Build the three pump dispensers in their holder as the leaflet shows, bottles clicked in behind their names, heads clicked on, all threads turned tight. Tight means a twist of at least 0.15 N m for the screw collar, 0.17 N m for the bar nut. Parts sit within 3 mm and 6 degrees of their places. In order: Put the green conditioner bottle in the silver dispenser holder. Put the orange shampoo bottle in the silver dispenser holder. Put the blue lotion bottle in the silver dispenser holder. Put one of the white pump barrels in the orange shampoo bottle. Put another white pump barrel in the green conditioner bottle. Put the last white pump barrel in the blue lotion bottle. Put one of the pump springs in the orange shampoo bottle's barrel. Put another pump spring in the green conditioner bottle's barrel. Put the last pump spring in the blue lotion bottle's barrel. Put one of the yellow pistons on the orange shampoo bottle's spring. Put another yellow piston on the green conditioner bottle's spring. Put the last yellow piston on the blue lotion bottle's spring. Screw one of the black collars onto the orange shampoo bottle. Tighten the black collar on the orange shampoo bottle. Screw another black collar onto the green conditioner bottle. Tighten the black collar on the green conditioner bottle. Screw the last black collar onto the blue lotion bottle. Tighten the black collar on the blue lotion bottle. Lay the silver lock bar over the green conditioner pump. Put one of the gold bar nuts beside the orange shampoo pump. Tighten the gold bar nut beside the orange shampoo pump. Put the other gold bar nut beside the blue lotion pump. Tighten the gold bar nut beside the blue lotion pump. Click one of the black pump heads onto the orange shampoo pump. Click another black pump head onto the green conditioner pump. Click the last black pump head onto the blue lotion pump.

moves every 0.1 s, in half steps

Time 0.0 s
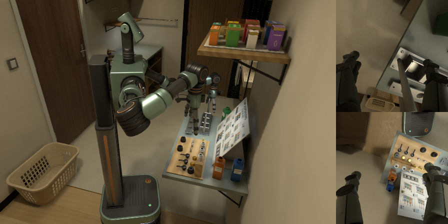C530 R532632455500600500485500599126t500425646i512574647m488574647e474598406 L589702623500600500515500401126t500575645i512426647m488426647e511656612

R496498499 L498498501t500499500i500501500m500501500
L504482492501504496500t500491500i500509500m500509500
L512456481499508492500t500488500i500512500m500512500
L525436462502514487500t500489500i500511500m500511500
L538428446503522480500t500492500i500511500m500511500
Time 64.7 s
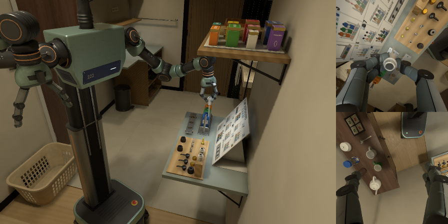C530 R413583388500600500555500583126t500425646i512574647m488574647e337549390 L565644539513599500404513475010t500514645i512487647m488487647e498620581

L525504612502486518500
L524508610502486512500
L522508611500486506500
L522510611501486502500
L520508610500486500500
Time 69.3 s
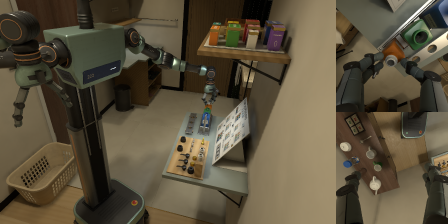C530 R413583388500600500555500583126t500425646i512574647m488574647e337549391 L579683603507600505415509449035t500526646i512475647m488475647e497607601

L497476499
L496444495
L494426483
L487428464
L484444442500502500500
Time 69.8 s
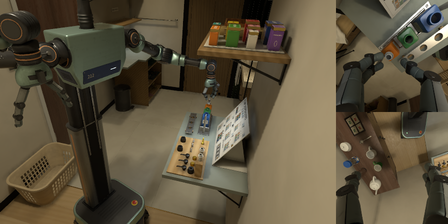C530 R413583388500600500555500583126t500425646i512574647m488574647e337549391 L578670600507600505415509449034t500526646i512475647m488475647e495602607

L480458420500508500500
L477478404499512503500
L474494397499512503500
L474504390498514501500
L474510390500514500500
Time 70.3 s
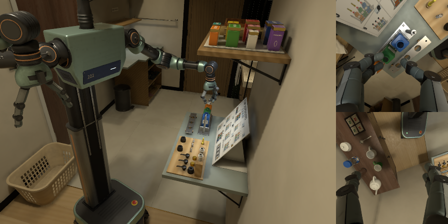C530 R413583388500600500555500583126t500425646i512574647m488574647e337549391 L572666572507600504409508458034t500526646i512475647m488475647e495608603

L472514389500514500500
L472516391500514500500
L473516393498514501500
L473516388498514501500
L473516388500514500500
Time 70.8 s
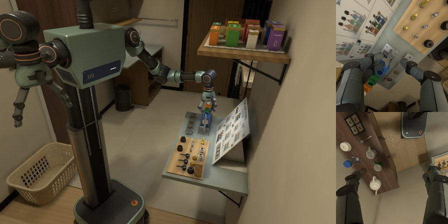C530 R413583388500600500555500583126t500425646i512574647m488574647e337549391 L566670546507600503405508469034t500526646i512475647m488475647e493624582

L474516390501514502500
L473514393501512502500
L472514391498514501500
L474514395500514500500
L474516395500514500500
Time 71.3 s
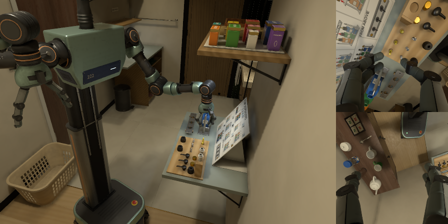C530 R413583388500600500555500583126t500425646i512574647m488574647e337549391 L559675514507600502402507482034t500526646i512475647m488475647e489632555

L475516392500514500500
L475516394497514499500
L474516390498514501500
L474516395500512500500
L476512402500512500500
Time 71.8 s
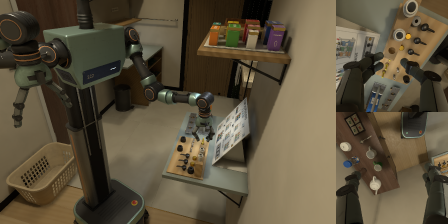C530 R413583388500600500555500583126t500425646i512574647m488574647e337549391 L553679485506600501400506494034t500526646i512475647m488475647e484631531

L479510416497510499500
L486506441497508499500
L492504477
hold
hold
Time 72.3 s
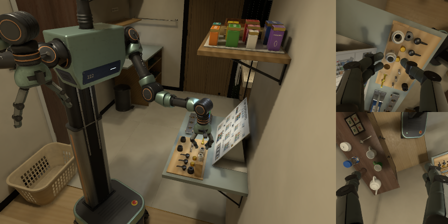C530 R413583388500600500555500583126t500425646i512574647m488574647e337549391 L550681474507600500400507499034t500526646i512475647m488475647e482627522

hold
hold
L501518502
L501536504
L502538506
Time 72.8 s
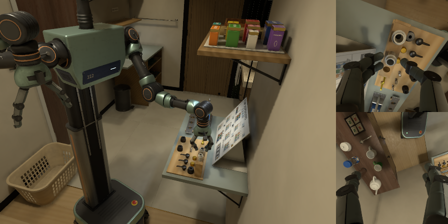C530 R413583387500600500555500583126t500425646i512574647m488574647e337549391 L551686475507600500400507499034t500526646i512475647m488475647e483627522

L501528504
L499516504
L499504503
hold
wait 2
Lt500496500i500505500m500504500
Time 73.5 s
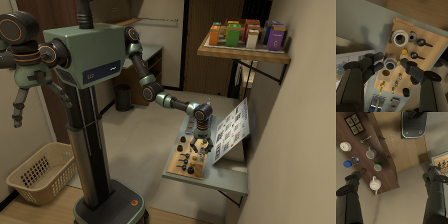C530 R413583388500600500555500583126t500425646i512574647m488574647e337549390 L551689475507600500400507499034t500526646i512475647m488475647e483627523

Lt500495500m500505500
Lt500495500i500505500m500505500
Lt500495500i500506500m500505500
Lt500495500i500505500m500505500
Lt500495500i500506500m500505500
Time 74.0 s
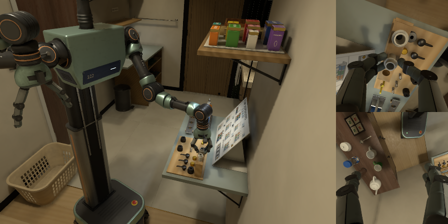C530 R413583388500600500555500583126t500425646i512574647m488574647e337549391 L551689475507600500400507499020t500519646i512483647m488482647e483627523

Lt500495500i500506500m500505500
Lt500495500i500506500m500505500
Lt500497500i500506500m500505500
Lt500498499i500502499m500501499
Lt500494497i500504497m500503498
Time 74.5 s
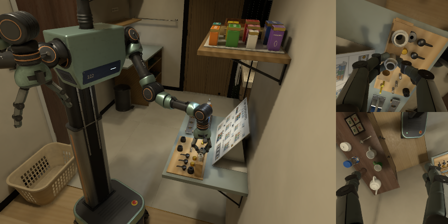C530 R413583388500600500555500583126t500425646i512574647m488574647e337549391 L551689475507600500400507499012t500516646i512488648m488486647e483627522

Lt500490496i500506497m500505498
L499492503m500506498
L499462503
L499426503i500507498m500507498
L499400503
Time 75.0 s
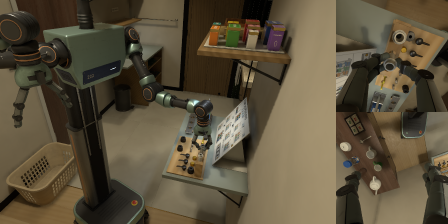C530 R413583388500600500555500583126t500425646i512574647m488574647e337549391 L551681475507600500400507499010t500514645i512488647m488486646e483627522

L499392504
L504394511
L510404522
L524422545501498502500
L537446568500496500500
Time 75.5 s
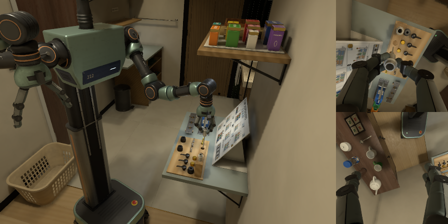C530 R413583387500600500555500583126t500425646i512574647m488574647e337549391 L552657477507600500400507498010t500514645i512488647m488486647e487624522

L545474590499494498500
L545490605498492494500
L539498611499492496500
L531498612499492498500
L525498612500492500500
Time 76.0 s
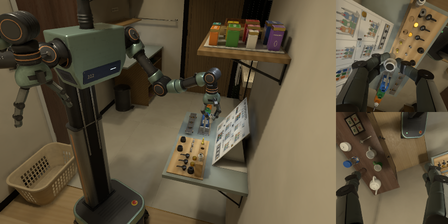C530 R413583388500600500555500583126t500425646i512574647m488574647e337549390 L564652504510600499401510492010t500514645i512488647m488486647e496626543

L522500615501492502500
L519500614501492504500
L518500612502492506500
L516500613501492504500
L513500616501492502500
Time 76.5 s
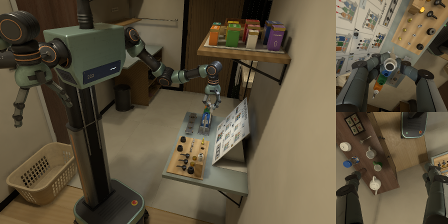C530 R413583388500600500555500583126t500425646i512574647m488574647e337549390 L569653534507600501401507485010t500514645i512488647m488486647e500622571

L511498615500492500500
L511498617500492500500
L511500615500492500500
L511500617500492500500
L511500615500492500500
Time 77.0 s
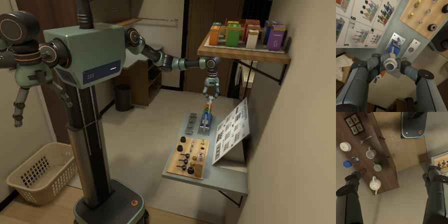C530 R413583388500600500555500583126t500425646i512574647m488574647e337549390 L572653564506600502403506477010t500514645i512488647m488486647e498608598

L509498611499494498500
L508498595499494498500
L506496576500494500500
L503498544
L499498515
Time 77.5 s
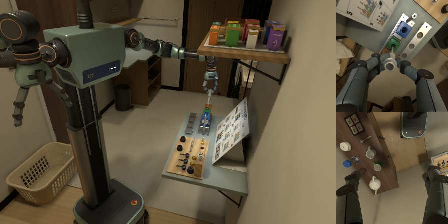C530 R413583388500600500555500583126t500425646i512574647m488574647e337549391 L574653586506600502404506473010t500514645i512488647m488486647e496593612

hold
hold
hold
hold
L496498501
hold
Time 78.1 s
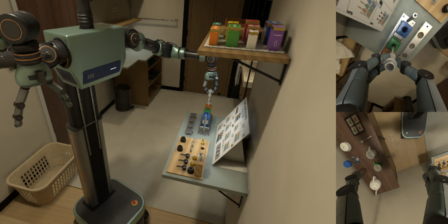C530 R413583388500600500555500583126t500425646i512574647m488574647e337549391 L574653586506600502404507473010t500514645i512488647m488486647e496593612

L496498499
hold
L496498501
hold
L498514501
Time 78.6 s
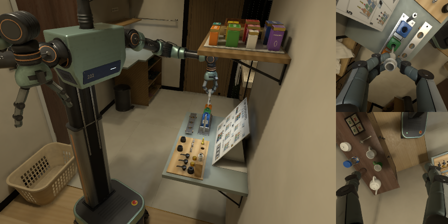C530 R413583388500600500555500583126t500425646i512574647m488574647e337549391 L574653586506600502404507473010t500514645i512488647m488486647e495593612

L497542499502500499500
L497564499504500499500
L499576498
L500576500
L498574501
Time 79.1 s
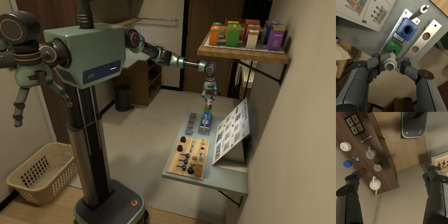C530 R413583388500600500555500583126t500425646i512574647m488574647e337549391 L574670586507600503404507473010t500514645i512488647m488486647e494605606

L496560501
L496546501
L498532501
L498528501
L498522501
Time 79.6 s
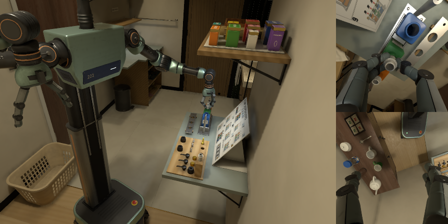C530 R413583388500600500555500583126t500425646i512574647m488574647e337549391 L574682586507600504404508473010t500514645i512489646m488486647e493611600

L498510501
hold
hold
hold
Lt500496499i500502500m500503499
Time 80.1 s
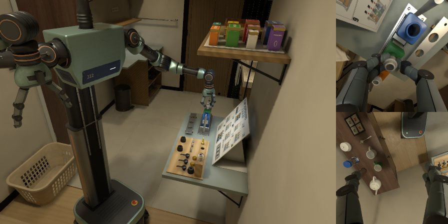C530 R413583388500600500555500583126t500425646i512574647m488574647e337549391 L574682586508600504404508473010t500514645i512489646m488486647e493612600

Lt500499500i500500501m500500501
L496506501t500501500i500498500m500498500
Lt500502499i500497500m500497499
Lt500504499i500495500m500496499
Lt500508500i500489501m500492500
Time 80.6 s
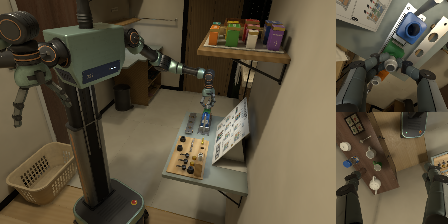C530 R413583388500600500555500583126t500425646i512574647m488574647e337549391 L574683586507600504404508473016t500518645i512488644m488483646e493612600

Lt500510500i500484502m500491500
Lt500507500i500482503
Li500487502
Li500498500
L498496501i500503500
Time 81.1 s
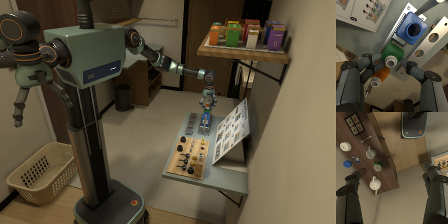C530 R413583388500600500555500583126t500425646i512574647m488574647e337549391 L574684586507600504404508473036t500526645i512471647m488475646e493612600

L498492501
L498492501
L498492501
L497478499
L496452495
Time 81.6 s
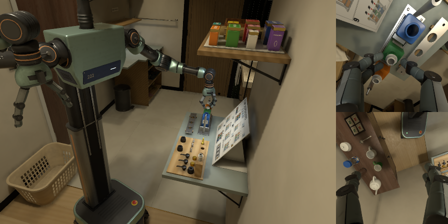C530 R413583388500600500555500583126t500425646i512574647m488574647e337549391 L574681586507600504404508473035t500526645i512475647m488475646e493611601

L493438479
L487438456500504500500
L482456430498508501500
L477474411498510501500
L475492399500512500500
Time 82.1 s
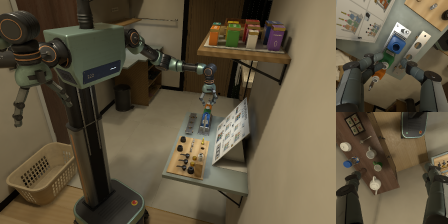C530 R413583388500600500555500583126t500425646i512574647m488574647e337549391 L571669572507600503403508477035t500526645i512475647m488475646e494610601

L475500392500514500500
L475504394498514501500
L474506397499512503500
L473508399501512502500
L474508397500514500500
